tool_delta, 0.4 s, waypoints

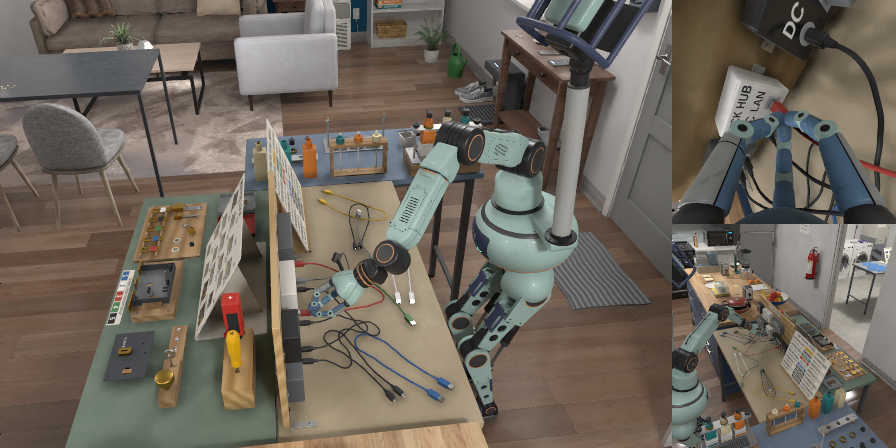R -74 1024 1094, -79 61 -6, 61 79 2, 0, tips 0 -7 148, 7 4 148, -7 4 148. Base. Camera 1965, -1 57 82, 100 2 0

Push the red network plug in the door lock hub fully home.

R499489506500500500499t500508496i489494494m510494494 B500500500
